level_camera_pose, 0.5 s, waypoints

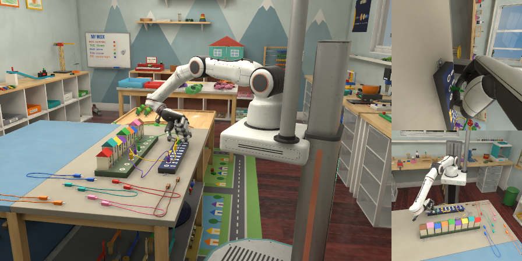R -81 533 1614, 4 63 -77, 100 -2 4, 0, tips 25 53 154, 26 81 156, 9 64 89, -15 61 80, -31 59 72. Base. Camera 1338, 0 28 96, 100 -2 0
R480633654504563423600498504000t500500500i500500500m500500500r500500500l500500500 B500500500

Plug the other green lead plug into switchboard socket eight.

R480637653504563422600498504001t504528484i506472481l501500500
